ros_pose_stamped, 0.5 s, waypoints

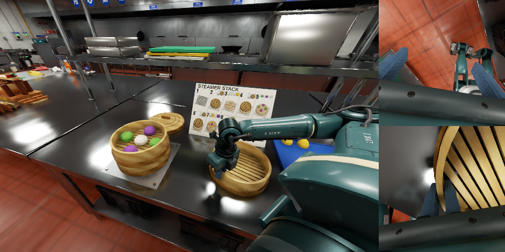R 306 -313 845, -1 0 -100, 3 -100 -1, 11. L 372 403 1208, 0 0 -100, 0 -100 0, 110. Base. Head -32 34. Camera 105 -47 1283, 70 -44 -56, -53 -85 0
right_pose: {position: {x: 0.3063, y: -0.3127, z: 0.8455}, orientation: {x: -1.000, y: -0.014, z: 0.005, w: 0.002}}
right_gripper: {position: 0.0108}
left_pose: {position: {x: 0.3719, y: 0.4025, z: 1.2082}, orientation: {x: -1.000, y: 0.000, z: 0.000, w: 0.000}}
left_gripper: {position: 0.1100}
base: {forward: 0.0000, left: 0.0000, turn_left: 0.000}
head: {pan: -0.558, tilt: 0.594}

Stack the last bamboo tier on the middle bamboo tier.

right_pose: {position: {x: 0.3074, y: -0.3113, z: 0.8619}, orientation: {x: -1.000, y: -0.016, z: 0.003, w: 0.004}}
right_gripper: {position: 0.0000}
left_pose: {position: {x: 0.3719, y: 0.4026, z: 1.2081}, orientation: {x: -1.000, y: 0.000, z: 0.000, w: 0.000}}
base: {forward: -0.0001, left: 0.0000, turn_left: 0.000}
